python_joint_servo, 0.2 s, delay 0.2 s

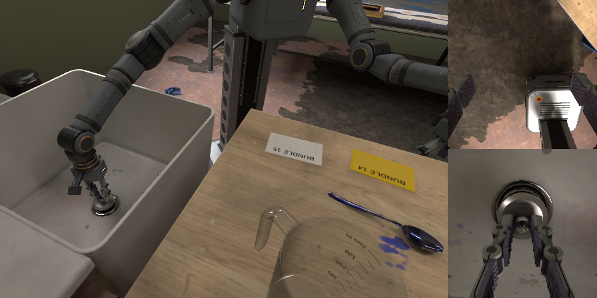R joints 3 56 39 66 -65 -22, 308 -691 54, 3 -1 -100, -40 -92 0, 20. L joints 50 0 53 0 -104 0, 641 216 239, 0 0 -100, 0 -100 0, 106. Torso joints 614. Camera 883 -523 717, -67 29 -68, 36 93 5
right.servo_j([0.061, 0.980, 0.679, 1.144, -1.133, -0.381])
right.gripper.move(0.020)
left.servo_j([0.881, 0.000, 0.933, -0.001, -1.814, -0.001])
left.gripper.move(0.106)
torso.move(0.614)

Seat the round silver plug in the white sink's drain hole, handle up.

right.servo_j([0.149, 0.931, 0.568, 1.082, -1.107, -0.442])
right.gripper.move(0.000)
left.servo_j([0.880, 0.001, 0.936, 0.000, -1.815, -0.002])
